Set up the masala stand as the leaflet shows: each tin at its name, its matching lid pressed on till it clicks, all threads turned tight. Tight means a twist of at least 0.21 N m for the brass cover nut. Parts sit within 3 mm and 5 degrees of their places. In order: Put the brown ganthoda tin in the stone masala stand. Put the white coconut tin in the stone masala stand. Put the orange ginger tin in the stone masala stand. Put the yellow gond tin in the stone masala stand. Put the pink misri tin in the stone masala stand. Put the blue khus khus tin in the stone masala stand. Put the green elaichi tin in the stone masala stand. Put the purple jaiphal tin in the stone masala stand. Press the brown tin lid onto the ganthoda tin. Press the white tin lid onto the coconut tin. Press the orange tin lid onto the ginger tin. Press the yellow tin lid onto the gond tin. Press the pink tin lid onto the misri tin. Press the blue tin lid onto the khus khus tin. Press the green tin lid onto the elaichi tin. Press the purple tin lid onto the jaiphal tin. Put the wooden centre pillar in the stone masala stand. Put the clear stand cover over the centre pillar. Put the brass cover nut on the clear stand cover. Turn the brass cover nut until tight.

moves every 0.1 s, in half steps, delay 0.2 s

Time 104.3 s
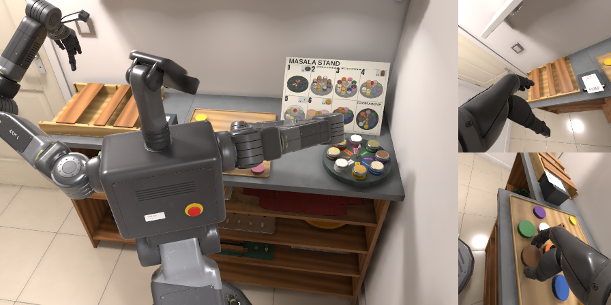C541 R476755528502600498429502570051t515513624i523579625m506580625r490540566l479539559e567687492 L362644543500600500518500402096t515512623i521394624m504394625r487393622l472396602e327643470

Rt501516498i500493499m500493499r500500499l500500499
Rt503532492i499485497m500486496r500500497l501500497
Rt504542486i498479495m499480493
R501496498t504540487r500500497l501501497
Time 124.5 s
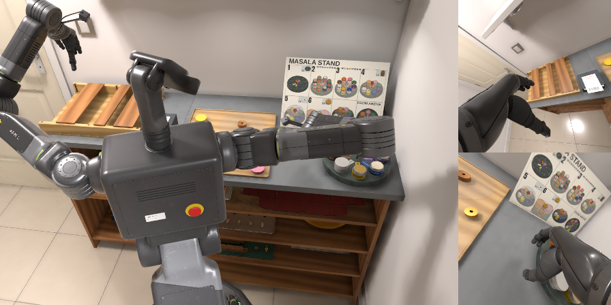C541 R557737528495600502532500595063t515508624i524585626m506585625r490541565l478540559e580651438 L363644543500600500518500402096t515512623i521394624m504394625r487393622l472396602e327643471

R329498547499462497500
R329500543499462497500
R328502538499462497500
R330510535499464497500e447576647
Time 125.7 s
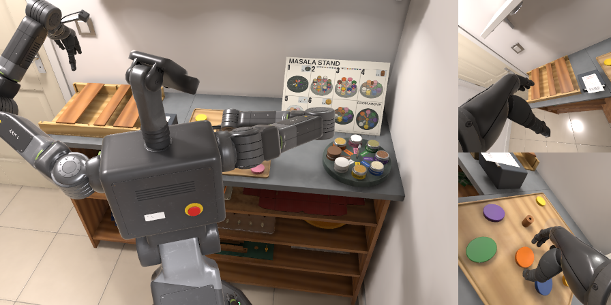C541 R479749545501600498473502596063t515508624i524585626m506585625r490541565l478540559e561688500 L362644543500600500518500402096t515512623i521394624m504394625r487393622l472396602e327643471

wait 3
R501498496
hold
R501498496
hold
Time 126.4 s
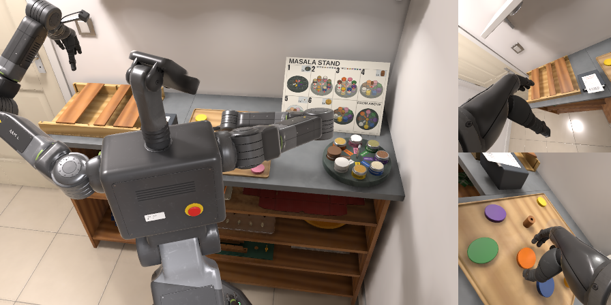C541 R479749545501600498474502596063t515508624i524585626m506585625r490541565l478540559e561688500 L362644543500600500518500402096t515512623i521394624m504394625r487393622l472396602e327644471

hold
R501502498
R501510498
R501522498
R499528497
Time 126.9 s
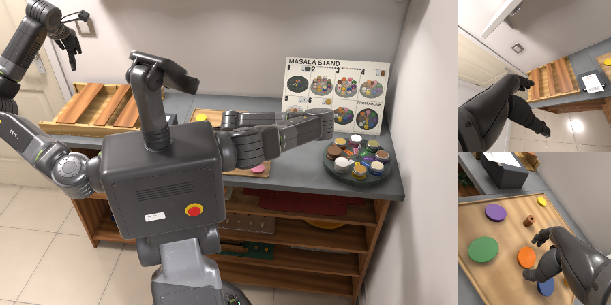C541 R479750545501600498474502596063t515508624i524585626m506585625r490541565l478540559e561689500 L362644543500600500518500402096t515512623i521394624m504394625r487393622l472396602e327644471

R499526497
R499516497
R501508498
hold
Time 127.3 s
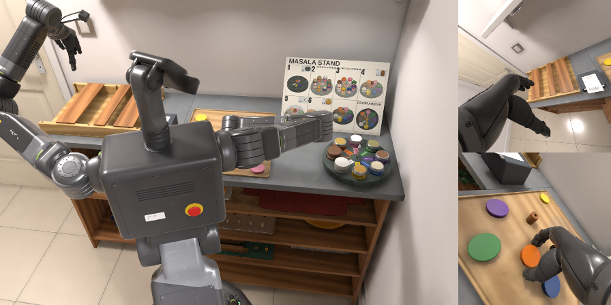C541 R479755545501600498473502596063t515508624i524585626m506585625r490541565l478540559e560691500 L362644543500600500518500402096t515512623i521394624m504394625r487393622l472396602e327644471

R501500498
Ri500500499
hold
Rt500505500i500496500m500495500
Ri500494500
Rm500495500
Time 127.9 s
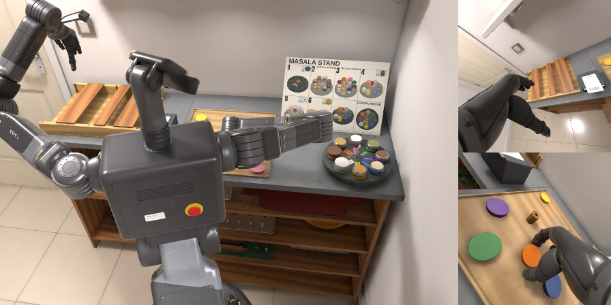C541 R479755545501600498474502596062t515508624i524585625m506585625r490541565l478540559e560691500 L362644543500600500518500402096t515512623i521394624m504394625r487393622l472396602e327644471

Rt500504500i500495500m500495500
Rt500504500i500495500m500495500
Rt500504500i500495500m500495500
Rt500499500i499500500m500495500
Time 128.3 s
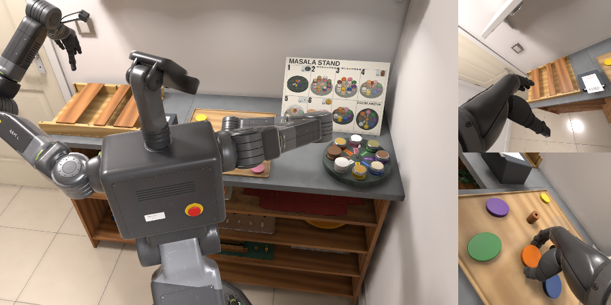C541 R479755545501600498474502596051t515513624i524578625m506580625r490541565l478540559e560691500 L362644543500600500518500402096t515512623i521394624m504394625r487393622l472396602e327644471

Rt501507499i499497499m500497499
Rt502525495i499489498m500491497r500500498l501500498
Rt503540489i499482497m500484495r500500497
R504494499t504542487i498480496m500481494l501500497
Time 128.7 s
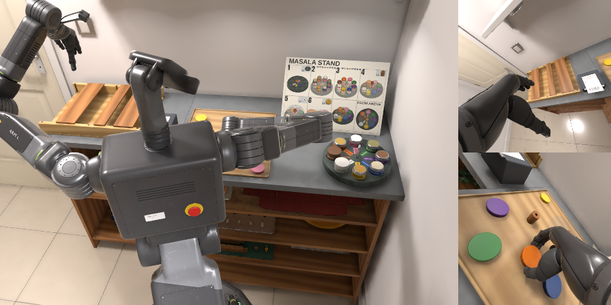C541 R479755545501600498474502596048t515514624i523577625m506576625r490541565l478540559e560691500 L362644543500600500518500402096t515512623i521394624m504394625r487393622l472396602e327644471

R511488498t504542486i498477495m499479493r500500497
R536468500r500500497l500500498
R572440499500502500500l500500498
R614420499500504500500t504542485r500500497l500500498
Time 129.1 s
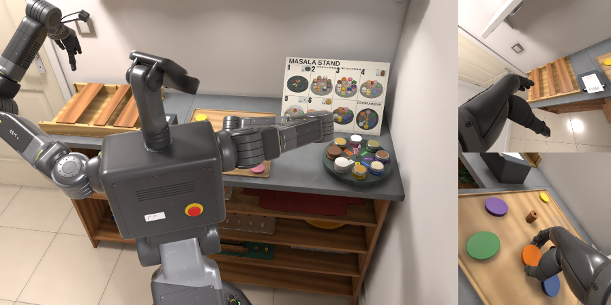C541 R481754545501600498474502596044t515517624i524576625m506576625r490541562l479540556e561690499 L362644543500600500518500402096t515512623i521394624m504394625r487393622l472396602e327644471

R647414498498506499500
R666428498497508501500r500501497l500501498
R673450500497508501500
R674474498498508499500
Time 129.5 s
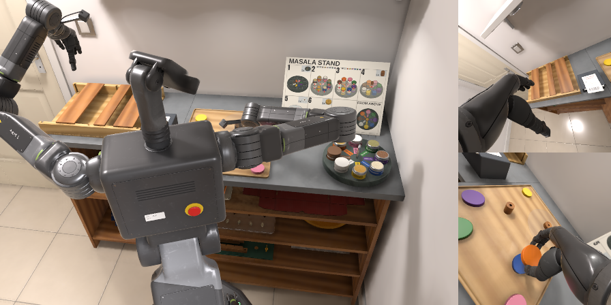C541 R507739545501600497477503597044t515517624i525575625m505576625r490541558l479540553e577674479 L362644543500600500518500402096t515512623i521394624m504394625r487393622l472396602e327643470

R671490500498508499500r499501499l500501499
R675496501498508499500e513460413
R673498500498508499500
R673498500498508499500r500501499
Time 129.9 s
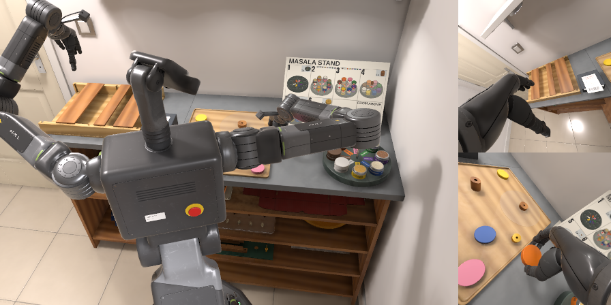C541 R536736545500600496482504598044t515517624i525575625m505576625r490542557l478541552e582664462 L362644543500600500518500402096t515512623i521394624m504394625r487393622l472396602e327644470

R674500498499508497500
R665500500499506497500
R654500500499506497500
R626504501
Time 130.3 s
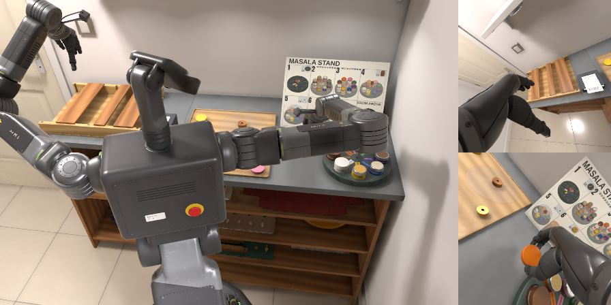C541 R570736545500600495487505599044t515517624i525575625m505576625r490543556l478542551e582660452 L363644543500600500518500402096t515512623i521394624m504394625r487393622l472396602e327643470

R597510500500504500500
R563514501
R534510499
R513504500
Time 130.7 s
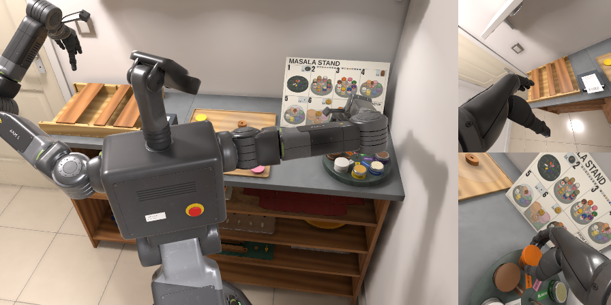C541 R593738545500600494490506599043t515517624i525575625m505576625r490543556l478542551e582661453 L363644543500600500518500402096t515512623i521394624m504394625r487393622l472396602e326644470

hold
hold
hold
hold
hold
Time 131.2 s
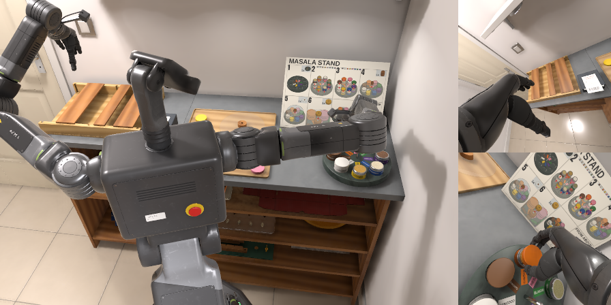C541 R596739545500600494490506599043t515517624i525575625m505576625r490543556l478542551e582662454 L363644543500600500518500402096t515512623i521394624m504394625r487393622l472396602e326644470

R496498499
R496498501
hold
hold
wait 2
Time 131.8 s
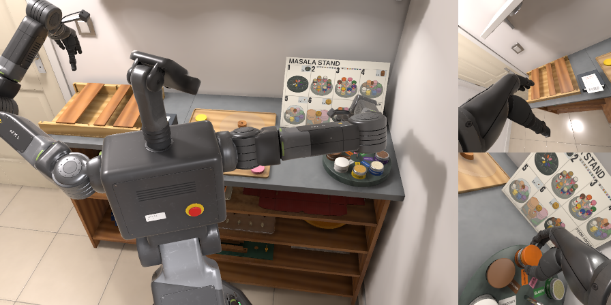C541 R596739546500600494490506599043t515517624i525575625m505576625r490543556l478542551e582662454 L363644543500600500518500402096t515512623i521394624m504394625r487393622l472396602e326644470

hold
R497502497506500500500
R495508496510500501500
R496514494510500501500
R495516496508500501500
R497516497
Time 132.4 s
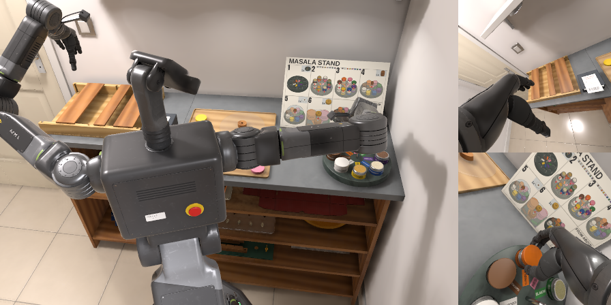C541 R596741545500600499490501600043t515517624i525575625m505576625r490543556l478542551e582662453 L363644543500600500518500402096t515512623i521394624m504394625r487393622l472396602e326644470

R498516499
R497518501t503542485i496478494m501479494
R498524499
R499528497
